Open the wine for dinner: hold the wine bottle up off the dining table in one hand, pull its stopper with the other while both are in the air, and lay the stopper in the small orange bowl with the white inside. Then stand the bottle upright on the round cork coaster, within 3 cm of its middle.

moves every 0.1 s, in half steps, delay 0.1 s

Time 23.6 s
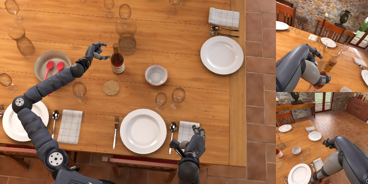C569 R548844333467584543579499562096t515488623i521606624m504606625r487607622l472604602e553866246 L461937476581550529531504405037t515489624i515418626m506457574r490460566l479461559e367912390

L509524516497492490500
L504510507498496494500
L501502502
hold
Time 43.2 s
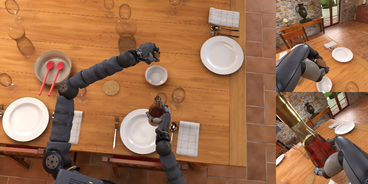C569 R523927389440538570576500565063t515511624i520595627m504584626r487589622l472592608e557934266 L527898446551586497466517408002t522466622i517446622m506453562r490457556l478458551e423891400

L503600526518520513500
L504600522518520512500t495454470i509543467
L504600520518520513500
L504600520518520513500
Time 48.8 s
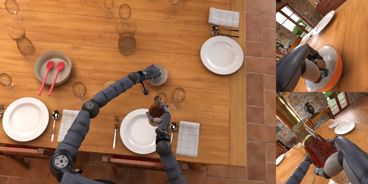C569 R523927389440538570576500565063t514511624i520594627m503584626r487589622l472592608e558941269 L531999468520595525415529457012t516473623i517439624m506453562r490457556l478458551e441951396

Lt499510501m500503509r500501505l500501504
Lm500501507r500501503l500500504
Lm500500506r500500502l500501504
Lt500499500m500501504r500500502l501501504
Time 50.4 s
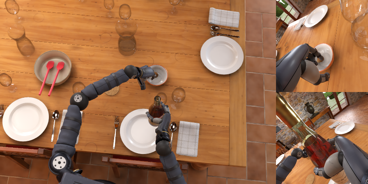C569 R523927389440538570576500565063t514511624i520594627m503584626r487589622l472592608e558941269 L515987450496599491415492449027t515482624i516424625m506457574r490460566l479461559e427935402

L455496451468496519500
L454500449468496519500
L455502451469496521500
L458502456472496518500
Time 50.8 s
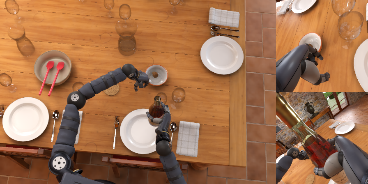C569 R523927389440538570576500565063t514511624i520594627m503584626r487589622l472592608e558941269 L505987439482593467420467451027t515482624i516424625m506457574r490460566l479461559e425934402

L464500460477496515500
L472500468480498512500
L479500477486498510500e501494502
L489500484491498507500
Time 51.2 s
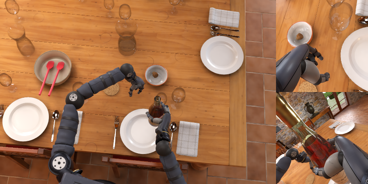C569 R523927389440538570576500565063t514511624i520594627m503584626r487589622l472592608e558941269 L498987432475585454424453455027t515482624i516424625m506457574r490460566l479461559e423934403

hold
hold
hold
L498498499
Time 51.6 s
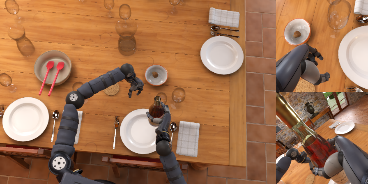C569 R523927389440538570576500565063t514511624i520594627m503584626r487589622l472592608e558941269 L498987431474584452425451455027t515482624i516424625m506457574r490460566l479461559e423934403

hold
L498498499
hold
L498498499
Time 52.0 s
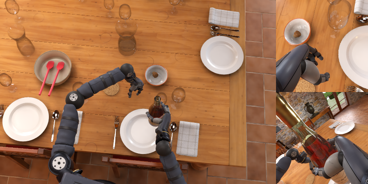C569 R523927389440538570576500565063t514511624i520594627m503584626r487589622l472592608e558941269 L498987431474584452425451455027t515482624i516424625m506457574r490460566l479461559e423934403

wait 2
L499498498
Lt508496501i500493500m500500502
Lt533481497i501474497m499497521r500503508l500500502
Lt550459484i505452488m497462549r497485541l499498520
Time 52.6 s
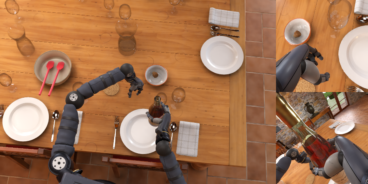C569 R523927389440538570576500565063t514511624i520594627m503584626r487589622l472592608e558941269 L498987431474584452425451455027t520480625i516420625m506457576r490460566l479461559e423934403

Lt544441466i509446476m498409537r493437552l491471543
Lt513436456i509464478m499401506r493403526l480428531
Lt490452465i506484486m501434482r496417494l482423505
Lt485475482i503493493l488451486
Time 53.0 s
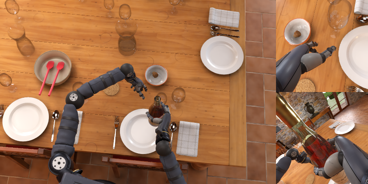C569 R523927389440538570576500565063t514511624i520594627m503584626r487589622l472592608e558941269 L498987431474584452425451455035t571413586i525363603m504363616r483384618l465412605e423934403

Li501495495m500491491l499484489
L498498499t494497499i501497497m500494494r499492492l500493493
L500504500
L501514502501500498500
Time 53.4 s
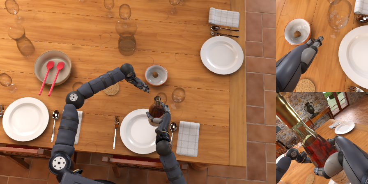C569 R523927389440538570576500565063t514511624i520594627m503584626r487589622l472592608e558941269 L498987431474584453425451455030t557397575i527357597m504347603r483358601l460379588e424934403

L503524503
L504534505503500497500
L509532508505502496500
L509522510505502496500
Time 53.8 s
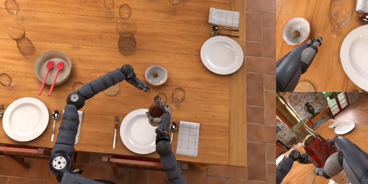C569 R523927389440538570576500565063t514511624i520594627m503584626r487589622l472592608e558941269 L499994433475585454424453454029t555396574i527357597m504346602r482356598l460377586e425937402

L509514510505500496500
L507508509505500496500
L507506509505500496500
L509506510507500494500
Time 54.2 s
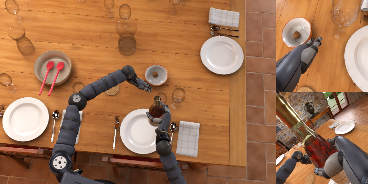C569 R523927389440538570576500565063t514511624i520594627m503584626r487589622l472592608e558941269 L501997435477587457423456454029t555396574i527357597m504346602r482356598l460377585e426938402

Ri499482502m502481496r500491500 L515506515508500491500
L521510523511500488500
L527512530515500487500m500500499r500499499
L530514533516500485500
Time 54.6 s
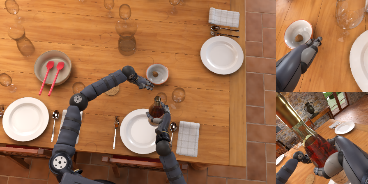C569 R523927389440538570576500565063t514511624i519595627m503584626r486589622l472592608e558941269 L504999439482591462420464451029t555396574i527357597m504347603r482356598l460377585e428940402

L530516533518500484500m500499499
L528518534520500484500
L528518532520500482500e505510496
L525518530520500482500
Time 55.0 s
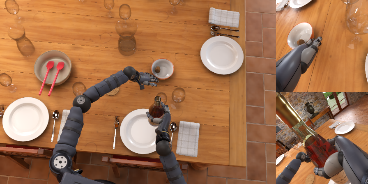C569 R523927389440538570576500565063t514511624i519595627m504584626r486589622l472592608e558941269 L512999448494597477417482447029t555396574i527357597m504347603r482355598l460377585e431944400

L527518530520500484500m500499498
L527520530520500484500m500499499
L530520531520498482500
L532518532520498482500
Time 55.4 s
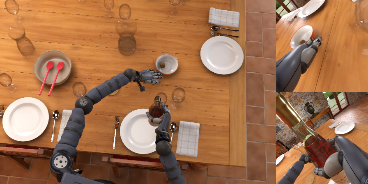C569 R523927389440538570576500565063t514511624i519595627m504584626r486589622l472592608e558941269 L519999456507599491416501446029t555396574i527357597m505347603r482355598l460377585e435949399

L533518528520496484500m499500500
L530520525520496484500m499501500
L526518524520498484500m499499498
L523518521521498486500m500499498
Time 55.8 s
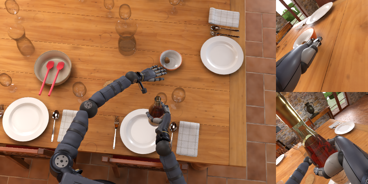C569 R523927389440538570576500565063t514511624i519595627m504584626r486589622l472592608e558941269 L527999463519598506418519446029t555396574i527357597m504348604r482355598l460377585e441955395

L520516517520498488500
L514512513516498489500m500499499
L511508509510498493500
L508504506509498493500m499499500
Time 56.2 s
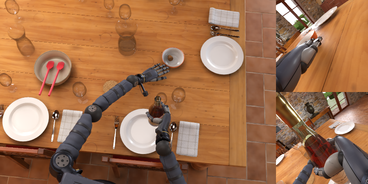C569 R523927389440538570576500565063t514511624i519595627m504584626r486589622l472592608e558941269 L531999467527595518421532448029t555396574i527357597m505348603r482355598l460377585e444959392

L499494502m499499499
L488486493
L482482487m499503503
L478486481m500501500e448470527
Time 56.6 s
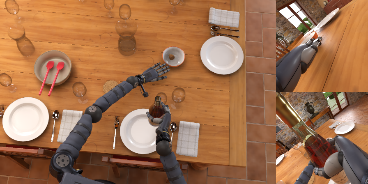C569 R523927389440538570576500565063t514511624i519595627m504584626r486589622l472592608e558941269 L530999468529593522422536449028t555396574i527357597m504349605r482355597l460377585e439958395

L485492484m500497495e466474518
hold
hold
L499496498
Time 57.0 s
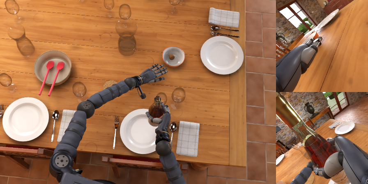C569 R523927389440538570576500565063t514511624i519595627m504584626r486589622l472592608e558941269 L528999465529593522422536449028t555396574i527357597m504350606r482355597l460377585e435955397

hold
hold
Lm500501500
Lm500497496
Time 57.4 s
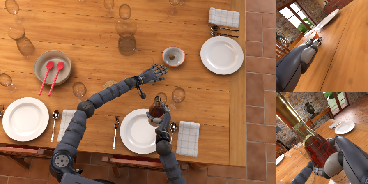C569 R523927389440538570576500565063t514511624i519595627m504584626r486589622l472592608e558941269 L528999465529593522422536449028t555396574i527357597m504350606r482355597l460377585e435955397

hold
L499496498
hold
hold
